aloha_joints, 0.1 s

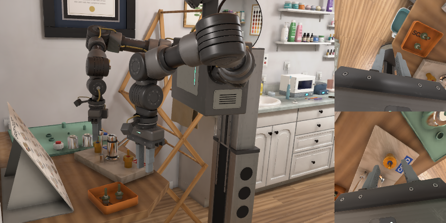R joints 102 14 -117 108 -64 4 22, 477 -120 106, 0 0 -100, -35 -94 0, 54. L joints 119 53 -128 128 -69 5 6, 409 359 160, 0 0 -100, 43 -90 0, 28. Torso joints 781. Base. Camera 663 1221 550, -34 -91 -24, -94 34 3
[2.072, 0.928, -2.230, 2.242, -1.200, 0.082, 0.103, 0.25, 1.786, 0.253, -2.045, 1.882, -1.115, 0.074, 0.381, 0.49, 0.781, 0.000, 0.000, 0.000]

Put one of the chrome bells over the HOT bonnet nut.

[2.071, 0.924, -2.229, 2.240, -1.200, 0.083, 0.104, 0.26, 1.843, 0.306, -2.055, 1.872, -1.120, 0.133, 0.152, 0.52, 0.781, 0.000, 0.000, 0.000]
